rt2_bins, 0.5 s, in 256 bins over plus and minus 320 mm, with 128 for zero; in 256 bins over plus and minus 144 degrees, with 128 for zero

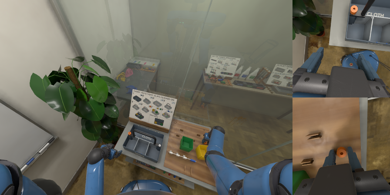R 452 -543 76, 0 0 -100, -33 -95 0, 36. L 346 229 238, 42 -9 -90, -39 -92 -9, 94. Base. Camera 112 0 994, 71 0 -71, 0 -100 0

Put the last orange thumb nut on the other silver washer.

0 128 128 129 128 128 128 255 128 128 128 128 128 128 0 128 128 128
